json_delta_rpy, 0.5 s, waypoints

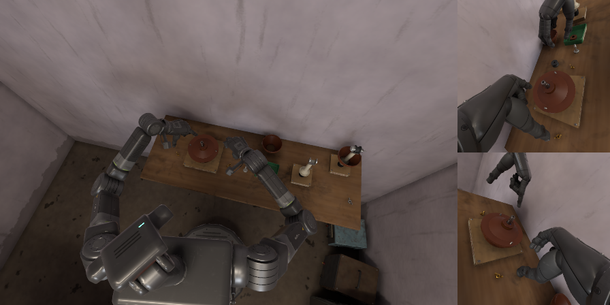R 487 -118 981, 21 14 -97, 79 55 26, 40, tips 15 19 124, 23 74 125, 6 75 125, -10 40 66, -22 39 60. L 526 99 997, -2 -1 -100, -55 83 1, 71, tips 15 12 123, 15 -104 124, 6 -44 75, -10 -40 66, -21 -39 59. Base. Camera 17 -142 1988, 42 3 -91, 6 -100 -1

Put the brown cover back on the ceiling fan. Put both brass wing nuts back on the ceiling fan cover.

{"right": {"position": {"x": 0.0, "y": -0.1, "z": 0.0}, "grip": 0.71, "thumb": {"thumb_x": 0.9, "thumb_y": -31.1, "thumb_z": -1.0}, "index": {"index_x": -7.2, "index_y": 31.3, "index_z": -0.9}, "middle": {"middle_x": -0.4, "middle_y": -31.4, "middle_z": -46.0}, "ring": {"ring_x": 0.0, "ring_y": 0.4, "ring_z": -0.3}, "little": {"little_x": 0.2, "little_y": 0.7, "little_z": -0.5}}, "left": {"position": {"x": 0.0, "y": 0.2, "z": 0.1}, "thumb": {"thumb_x": 0.0, "thumb_y": 0.6, "thumb_z": 0.7}, "index": {"index_x": -0.2, "index_y": -1.9, "index_z": -0.3}, "middle": {"middle_x": -0.2, "middle_y": -0.3, "middle_z": -0.8}, "ring": {"ring_x": 0.0, "ring_y": -0.4, "ring_z": -0.3}, "little": {"little_x": 0.4, "little_y": 0.0, "little_z": 0.1}}}
